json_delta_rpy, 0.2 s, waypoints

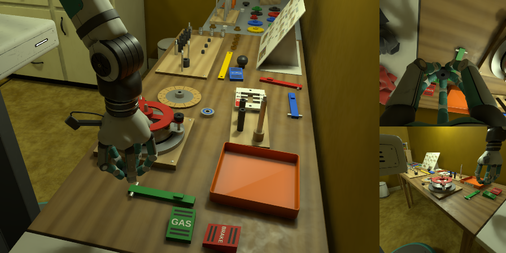R 533 -137 138, 0 0 -100, 62 79 0, 24, tips 0 -19 145, 19 -5 146, 12 17 146, -11 17 146, -19 -6 146. Camera 787 -616 613, -21 80 -56, 96 27 2

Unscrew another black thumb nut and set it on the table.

{"arm": {"position": {"x": 8.9, "y": -16.6, "z": -14.9}, "rotation": {"roll": -0.5, "pitch": -0.1, "yaw": -9.5}, "grip": 0.06, "thumb": {"thumb_x": 0.0, "thumb_y": 7.2, "thumb_z": -3.8}, "index": {"index_x": -9.2, "index_y": 0.2, "index_z": -4.1}, "middle": {"middle_x": -7.1, "middle_y": -8.1, "middle_z": -5.1}, "ring": {"ring_x": 5.9, "ring_y": -7.3, "ring_z": -4.2}, "little": {"little_x": 8.4, "little_y": 4.8, "little_z": -4.8}}}
